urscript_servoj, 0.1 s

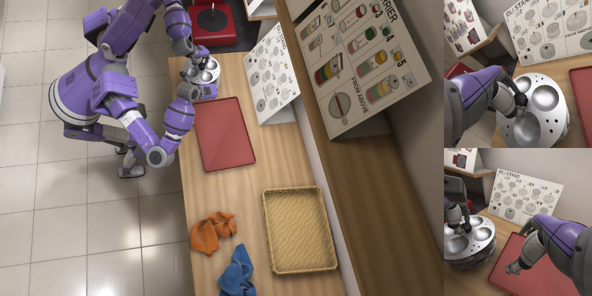R joints 88 63 -20 127 82 -88 57, 471 -196 193, -2 40 -91, 100 5 0, 52, tips 14 1 125, 15 92 126, 6 44 74, -10 40 66. L joints 152 13 -100 108 83 -99 122, 489 -11 156, 0 0 -100, -86 -51 0, 20, tips 15 -22 124, 16 -70 126, 6 -44 74, -10 -40 66. Torso joints 289. Base. Camera 245 -1101 1551, 16 41 -90, 97 -22 7
servoj([1.5303, 1.1046, -0.3533, 2.2220, 1.4242, -1.5307, 0.9867]) # right
rq_move(117) # right
set_thumb([0.014, 0.001, 0.125]) # right
set_index([0.015, 0.092, 0.126]) # right
set_middle([0.006, 0.044, 0.074]) # right
set_ring([-0.010, 0.040, 0.066]) # right
servoj([2.6558, 0.2241, -1.7405, 1.8855, 1.4496, -1.7323, 2.1293]) # left
rq_move(202) # left
set_thumb([0.015, -0.022, 0.124]) # left
set_index([0.016, -0.070, 0.126]) # left
set_middle([0.006, -0.044, 0.074]) # left
set_ring([-0.010, -0.040, 0.066]) # left
set_torso([0.289])
set_base([0.000, 0.000, 0.0000])

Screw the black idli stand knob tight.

rq_move(118) # right
set_thumb([0.015, 0.002, 0.125]) # right
set_index([0.015, 0.092, 0.125]) # right
servoj([2.6586, 0.2232, -1.7466, 1.8870, 1.4508, -1.7263, 2.1316]) # left
rq_move(216) # left
set_thumb([0.014, -0.025, 0.124]) # left
set_index([0.015, -0.065, 0.126]) # left
set_middle([0.006, -0.044, 0.073]) # left
set_ring([-0.010, -0.040, 0.065]) # left
